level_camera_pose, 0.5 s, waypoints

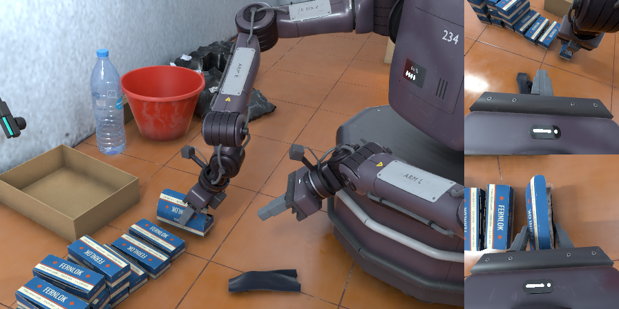R -74 753 965, -41 89 20, 46 1 89, 50. L 92 638 828, -74 67 12, 15 0 99, 0. Camera 798, 2 52 86, 100 -4 0
R482688491459589520546501589050 L523660457426567512515500599000

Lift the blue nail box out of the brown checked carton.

R482691491459589520546501589044
